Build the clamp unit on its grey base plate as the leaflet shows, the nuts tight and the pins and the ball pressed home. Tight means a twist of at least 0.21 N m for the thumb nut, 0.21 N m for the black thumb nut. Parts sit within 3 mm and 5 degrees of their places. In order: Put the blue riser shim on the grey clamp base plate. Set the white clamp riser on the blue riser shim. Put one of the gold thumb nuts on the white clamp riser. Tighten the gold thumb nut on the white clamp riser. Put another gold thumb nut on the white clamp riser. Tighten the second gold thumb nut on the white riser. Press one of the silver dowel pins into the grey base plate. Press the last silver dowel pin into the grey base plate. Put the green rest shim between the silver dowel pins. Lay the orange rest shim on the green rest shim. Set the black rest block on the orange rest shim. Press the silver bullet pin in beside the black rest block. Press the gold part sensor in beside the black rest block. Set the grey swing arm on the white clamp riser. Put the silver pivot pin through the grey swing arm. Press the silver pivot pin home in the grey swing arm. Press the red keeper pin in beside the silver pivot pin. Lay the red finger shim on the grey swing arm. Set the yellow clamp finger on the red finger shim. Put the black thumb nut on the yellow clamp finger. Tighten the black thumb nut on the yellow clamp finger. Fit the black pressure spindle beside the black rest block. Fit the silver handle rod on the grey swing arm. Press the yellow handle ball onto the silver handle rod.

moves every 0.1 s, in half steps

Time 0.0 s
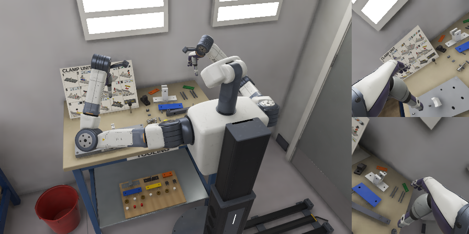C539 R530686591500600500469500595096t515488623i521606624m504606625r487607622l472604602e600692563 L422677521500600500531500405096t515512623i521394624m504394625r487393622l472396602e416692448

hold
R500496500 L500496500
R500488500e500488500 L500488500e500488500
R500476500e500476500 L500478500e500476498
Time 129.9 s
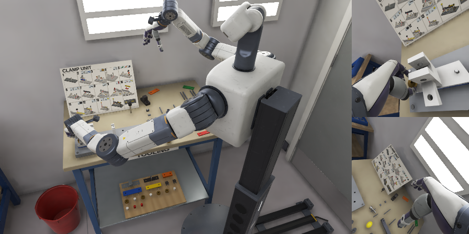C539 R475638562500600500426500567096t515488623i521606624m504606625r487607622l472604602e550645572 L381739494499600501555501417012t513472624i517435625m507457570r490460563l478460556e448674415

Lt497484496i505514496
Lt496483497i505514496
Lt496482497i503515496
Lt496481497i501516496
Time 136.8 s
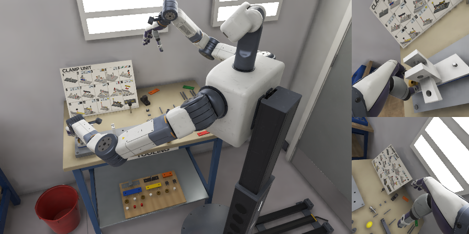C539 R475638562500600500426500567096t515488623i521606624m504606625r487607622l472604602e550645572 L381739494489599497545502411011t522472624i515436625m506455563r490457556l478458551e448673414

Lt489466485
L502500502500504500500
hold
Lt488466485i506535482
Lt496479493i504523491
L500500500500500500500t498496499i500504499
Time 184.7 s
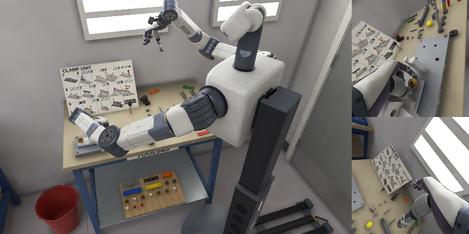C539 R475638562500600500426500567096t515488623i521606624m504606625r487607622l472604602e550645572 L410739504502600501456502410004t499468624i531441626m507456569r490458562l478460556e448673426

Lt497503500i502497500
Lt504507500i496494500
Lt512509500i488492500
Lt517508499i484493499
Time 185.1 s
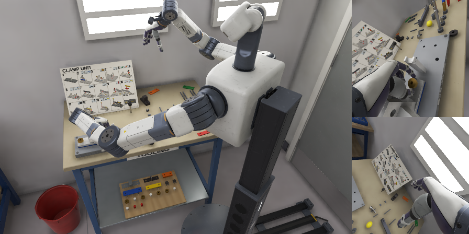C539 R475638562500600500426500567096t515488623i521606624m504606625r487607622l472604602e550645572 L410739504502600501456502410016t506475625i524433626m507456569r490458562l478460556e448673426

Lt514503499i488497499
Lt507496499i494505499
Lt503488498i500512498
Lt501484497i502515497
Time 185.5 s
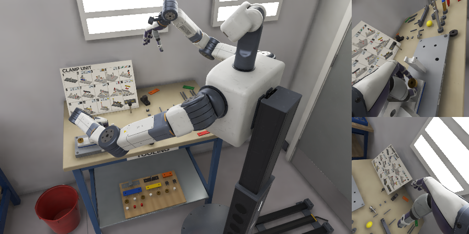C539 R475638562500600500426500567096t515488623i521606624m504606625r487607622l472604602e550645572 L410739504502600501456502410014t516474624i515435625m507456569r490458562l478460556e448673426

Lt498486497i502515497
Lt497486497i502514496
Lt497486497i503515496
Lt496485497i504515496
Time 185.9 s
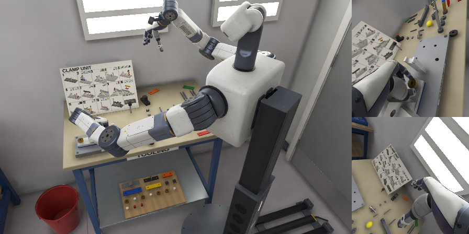C539 R476638562500600500426500567096t515488623i521606624m504606625r487607622l472604602e550645572 L410739504502600501456502410014t514474624i517436626m507456569r490458562l478460556e448673426

Lt496483497i505515496
Lt496482497i505516496
Lt497481497i503516495
Li501517495
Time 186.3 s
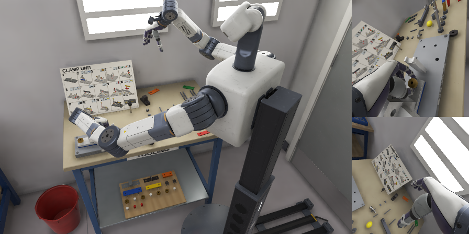C539 R475638562500600500426500567096t515488623i521606624m504606625r487607622l472604602e550645572 L410739504501600501456502410009t505471624i525438626m507456569r490458562l478460556e448673426

Lt502483497i498517495
Lt497498500i503503500
Lt495501500i504500500
Lt496502500i503498499
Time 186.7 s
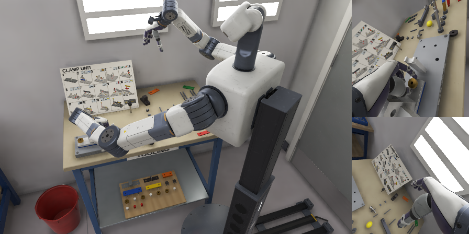C539 R475638562500600500426500567096t515488623i521606624m504606625r487607622l472604602e550645572 L410739504502600501456502410005t498468624i532440626m507456569r490458562l478460556e448673426

Lt501505500i499495499
Lt509508500i491492500
Lt516508500i486492500
Lt516506500i486495500
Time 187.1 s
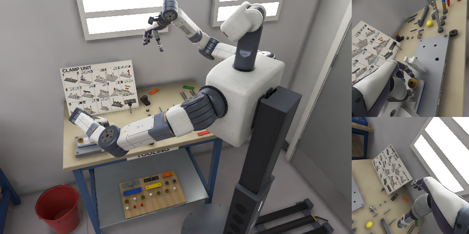C539 R475638562500600500426500567096t515488623i521606624m504606625r487607622l472604602e550645572 L410739504502600501456502410018t510476624i521432626m507456569r490458562l478460556e448673426

Lt510499499i491502499
Lt504491499i497510499
Lt501485497i501515497
Lt498485497i503515497
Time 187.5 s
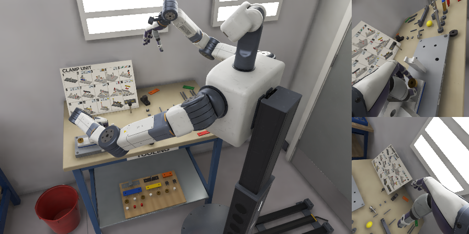C539 R475638562500600500426500567096t515488623i521606624m504606625r487607622l472604602e550645572 L410739504502600501456502410014t516474624i515435625m507456569r490458562l478460556e448673426

hold
Lt497486497i503514496
Lt497485497i504514496
Lt496484497i504515496
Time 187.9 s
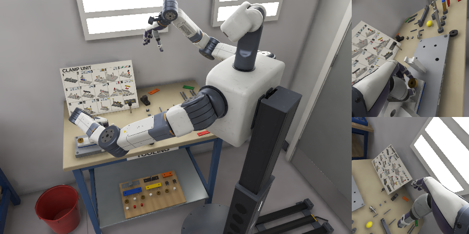C539 R475638562500600500426500567096t515488623i521606624m504606625r487607622l472604602e550645572 L410739504502600501456502410013t512474624i519436626m507456569r490458562l478460556e448673426

Lt496483497i504516496
Lt497482497i503516496
Lt499482497i502517495
Lt501482497
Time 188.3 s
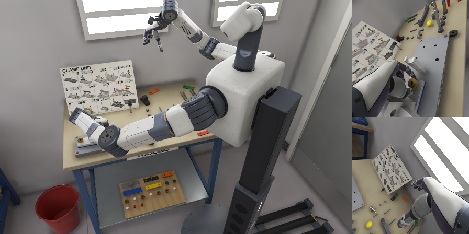C539 R476638562500600500426500567096t515488623i521606624m504606625r487607622l472604602e550645572 L410739504502600501456502410007t503469624i528439626m507456569r490458562l478460556e448673426

Lt497496500i503504500
Lt496499500i503501500
Lt496501500i504499500
Lt499503500i501497499
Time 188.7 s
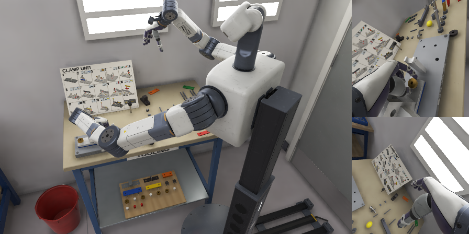C539 R475638562500600500426500567096t515488623i521606624m504606625r487607622l472604602e550645572 L410739504502600501456502410006t498468624i532440626m507456569r490458562l478460556e448673426

Lt506507500i495493500
Lt513509500i487492500
Lt516507500i484494500
Lt512502499i488499499
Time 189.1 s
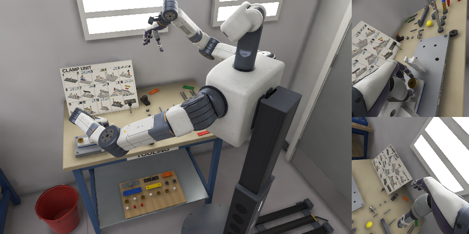C539 R475638562500600500426500567096t515488623i521606624m504606625r487607622l472604602e550645572 L410739504502600501456502410018t513477625i517432626m507456569r490458562l478460556e448673426

Lt506494499i495506499
Lt503487498i501513498
Lt501485497i502515497
Lt498486497i502514496
Lt497486497i503514496
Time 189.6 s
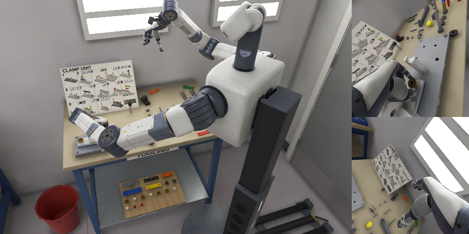C539 R475638562500600500426500567096t515488623i521606624m504606625r487607622l472604602e550645572 L410739504502600501456502410013t515474624i515435626m507456569r490458562l478460556e448673426

Lt497486497i504514496
Lt497485497i505515496
Lt496484497i504515496
Lt497483497i504516496
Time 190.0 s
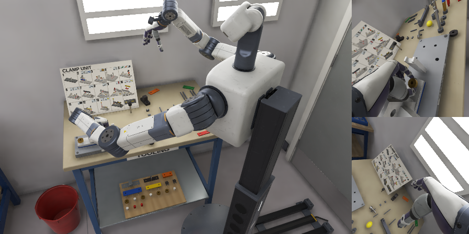C539 R475638562500600500426500567096t515488623i521606624m504606625r487607622l472604602e550645572 L410739504502600501456502410012t510473625i521436626m507456569r490458562l478460556e448673426

Lt498482497i502517495
Lt500482497
Lt503482497i498516495
Lt496498500i503502500
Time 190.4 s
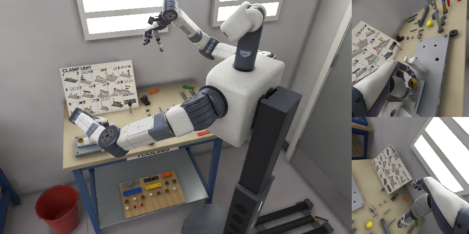C539 R475638562500600500426500567096t515488623i521606624m504606625r487607622l472604602e550645572 L410739504501600501456502410005t502468624i528440626m507456569r490458562l478460556e448673426

Lt495501500i505500500
Lt497503500i503498500
Lt503506500i498495500
Lt511508500i490492500
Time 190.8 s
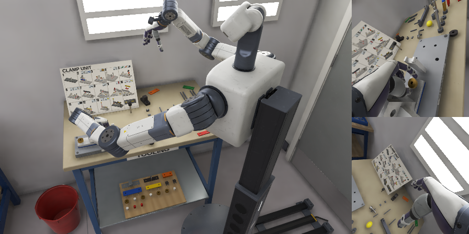C539 R475638562500600500426500567096t515488623i521606624m504606625r487607622l472604602e550645572 L410739504502600501456502410008t499470624i532438626m507456569r490458562l478460556e448673426

Lt516508500i484492500
Lt514504500i486496500
Lt508498499i492503499
Lt503490498i499511498
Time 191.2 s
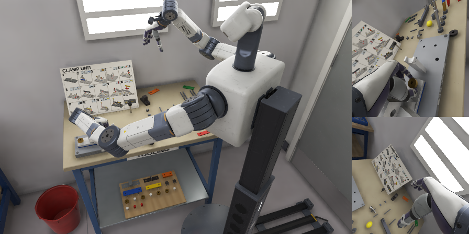C539 R475638562500600500426500567096t515488623i521606624m504606625r487607622l472604602e550645572 L410739504502600501456502410018t516476624i515432626m507456569r490458562l478460556e448673426

Lt501485497i502516497
Lt498486497i502515496
Li502514496
Lt497486497i503514496
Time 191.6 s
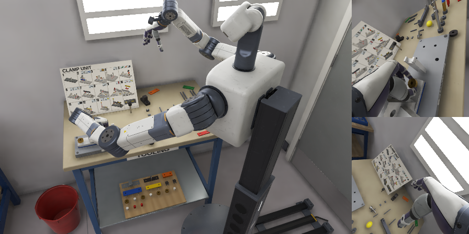C539 R476638562500600500426500567096t515488623i521606624m504606625r487607622l472604602e550645572 L410739504502600501456502410014t514474624i515436626m507456569r490458562l478460556e448673426

Lt497485497i505514496
Lt496484497i505515496
Lt496483497i504516495
Lt498482497i503517495
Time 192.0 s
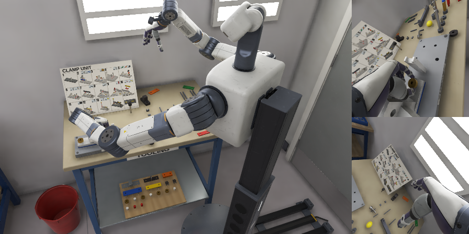C539 R475638562500600500426500567096t515488623i521606624m504606625r487607622l472604602e550645572 L410739504502600501456502410011t507472624i523437626m507456569r490458562l478460556e448673426

Lt499482497
Lt501482497i499517495
Lt496496500i503504500
Lt495500500i504501500
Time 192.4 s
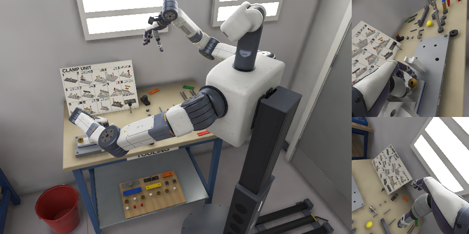C539 R475638562500600500426500567096t515488623i521606624m504606625r487607622l472604602e550645572 L410739504502600501456502410005t500468624i530440626m507456569r490458562l478460556e448673426

Lt496502500i504499500
L500502500t500504500i500496499
Lt508508500i493492500
Lt515509500i486492500
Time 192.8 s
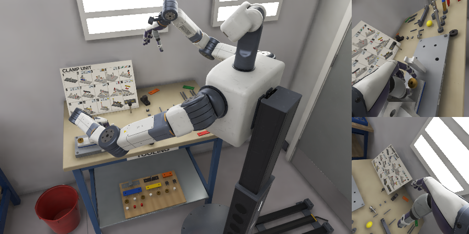C539 R475638562500600500426500567096t515488623i521606624m504606625r487607622l472604602e550645572 L410739504502600501456502410010t500471624i530437626m507456569r490458562l478460556e448673426

Lt517507500i485494500
Lt511501499i490500499
Lt505492499i497508499
Lt502486498i501514498
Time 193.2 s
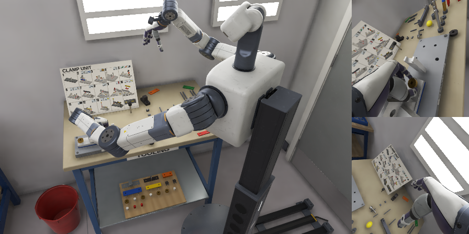C539 R475638562500600500426500567096t515488623i521606624m504606625r487607622l472604602e550645572 L410739504502600501456502410015t516475624i515434625m507456569r490458562l478460556e448673426

Lt501485497i502515497
Lt497486497
Li503514496
Lt496485497
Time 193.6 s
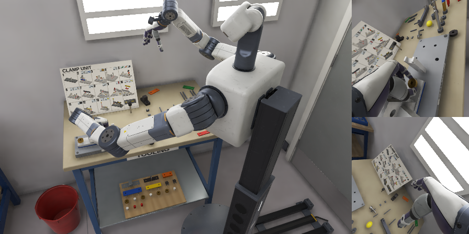C539 R476638562500600500426500567096t515488623i521606624m504606625r487607622l472604602e550645572 L410739504502600501456502410013t514474624i517435626m507456569r490458562l478460556e448673426

Lt496484497i504515496
Lt496483497i505516496
Lt496482497
Lt498481497i502517495
